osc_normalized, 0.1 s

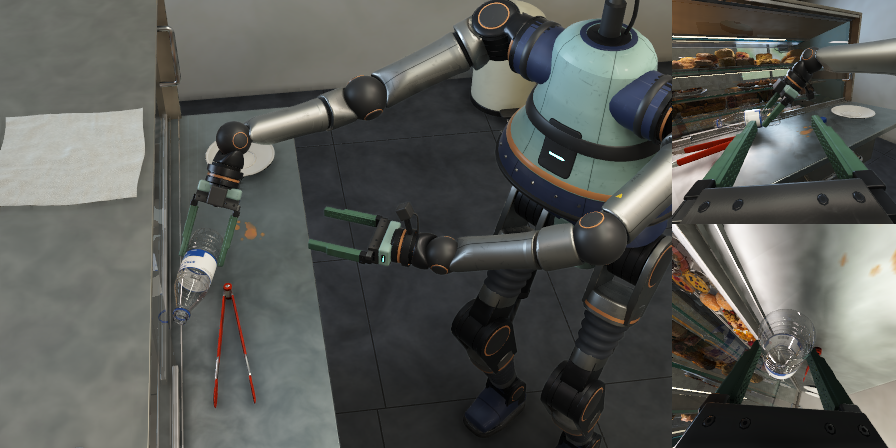R 713 -378 48, 64 27 -72, -59 77 -24, 62. L 548 -216 117, 46 -89 0, -89 -46 1, 80. Camera 1425 743 1352, -50 -53 -69, -72 70 -1

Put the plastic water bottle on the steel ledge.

[-0.023, 0.020, 0.086, 0.034, -0.038, -0.011, -0.51, 0.000, -0.001, 0.000, 0.000, 0.000, 0.000, -1.00]
